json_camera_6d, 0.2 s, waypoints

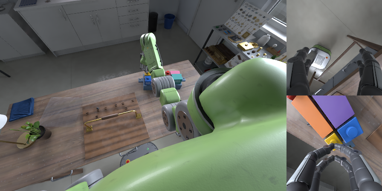R 20 -204 868, -3 47 88, -56 72 -40, 0, tips 19 -4 147, 18 6 146, -18 5 146, -18 -5 146. L -533 621 401, 0 50 87, -84 -48 27, 126, tips 18 74 147, 18 -74 147, -18 -74 147, -18 74 147. Base. Head -30 60. Camera 782, 0 -50 -86
{"right": {"position": [0.020, -0.204, 0.868], "rotation": [0.828, 0.508, -0.236, -0.559, 0.724, -0.404], "gripper": 0.000, "thumb": [0.019, -0.004, 0.147], "index": [0.018, 0.006, 0.146], "middle": [-0.018, 0.005, 0.146], "ring": [-0.018, -0.005, 0.146]}, "left": {"position": [-0.533, 0.621, 0.401], "rotation": [-0.549, 0.724, -0.418, -0.836, -0.476, 0.274], "gripper": 0.126, "thumb": [0.018, 0.074, 0.147], "index": [0.018, -0.074, 0.147], "middle": [-0.018, -0.074, 0.147], "ring": [-0.018, 0.074, 0.147]}, "base": [0.000, 0.000, 0.000], "head": [-0.523, 1.047]}

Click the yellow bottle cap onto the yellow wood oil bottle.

{"right": {"position": [0.020, -0.203, 0.869], "rotation": [0.828, 0.509, -0.234, -0.559, 0.719, -0.413], "gripper": 0.000, "thumb": [0.019, 0.012, 0.138], "index": [0.018, -0.020, 0.133], "middle": [-0.018, -0.016, 0.134], "ring": [-0.018, 0.015, 0.135]}, "left": {"position": [-0.533, 0.619, 0.401], "rotation": [-0.549, 0.723, -0.420, -0.836, -0.475, 0.275], "gripper": 0.126, "thumb": [0.018, 0.074, 0.147], "index": [0.018, -0.074, 0.147], "middle": [-0.018, -0.074, 0.147], "ring": [-0.018, 0.074, 0.147]}, "base": [0.000, 0.000, 0.000], "head": [-0.523, 1.046]}
